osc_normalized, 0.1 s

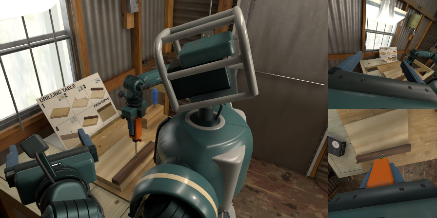R 334 -234 1111, 1 0 -100, -21 -98 0, 42. L 290 252 1405, 73 -68 -7, -68 -73 -1, 110. Base. Camera -23 541 1702, 25 -83 -50, -95 -30 3

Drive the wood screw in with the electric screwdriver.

[0.000, -0.001, -0.002, 0.000, 0.000, 0.000, 0.42, 0.000, 0.000, 0.000, 0.000, 0.000, 0.000, -1.00, 0.000, 0.000, 0.000]
